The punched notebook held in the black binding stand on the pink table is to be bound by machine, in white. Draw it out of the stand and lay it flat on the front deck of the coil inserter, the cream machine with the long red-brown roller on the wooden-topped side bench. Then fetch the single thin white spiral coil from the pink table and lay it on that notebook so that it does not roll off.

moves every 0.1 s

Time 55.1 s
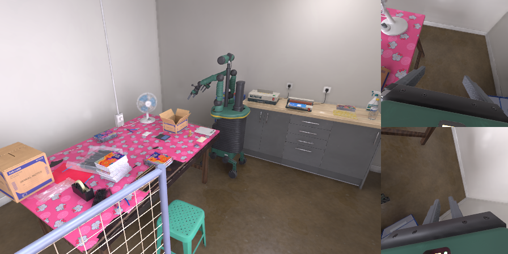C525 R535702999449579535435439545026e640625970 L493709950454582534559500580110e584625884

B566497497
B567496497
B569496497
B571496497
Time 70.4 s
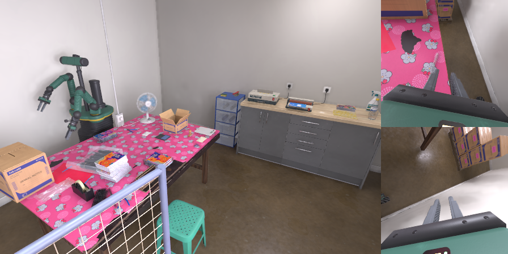C525 R071702799467579448458439433026e116625906 L183749715457584466438500578034e199644799

L518530476499504500500
L510532482499503500500
L501530488
L495526493
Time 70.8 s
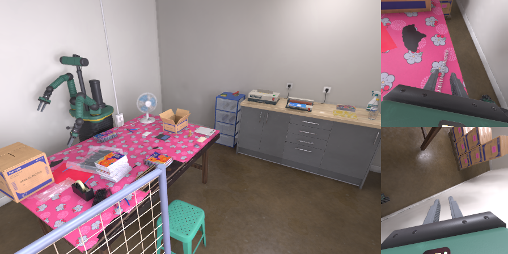C525 R071702799467579448458439433026e116625906 L188763706455584468442499581034e204656787

L494518497
L496511500
hold
hold
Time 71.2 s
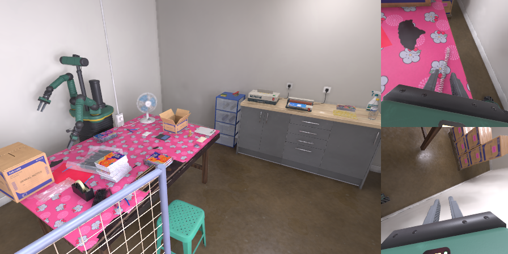C525 R071702799467579448458439433026e116625906 L186769705456584468441500581034e204660785

L499498501
hold
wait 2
L499497501
L498497501
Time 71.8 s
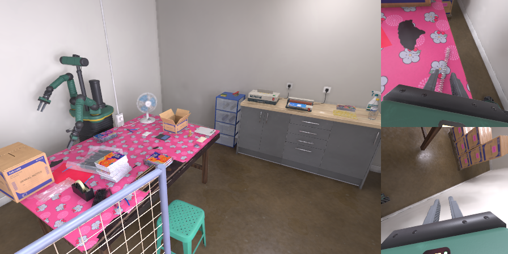C525 R071702799467579448458439433026e116625906 L186769705456584468441500581034e204660785

hold
hold
hold
L500499501
L500501501
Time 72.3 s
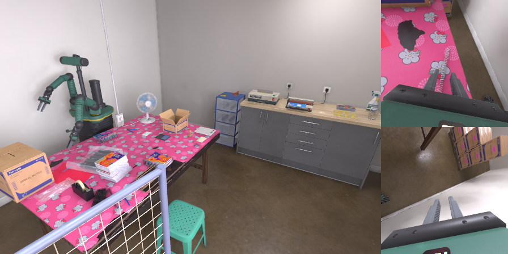C525 R071702799467579448458439433026e116625906 L186769705456584468441500581034e204660785

L500503501
L500503501
L501503501501500499500
L501503501
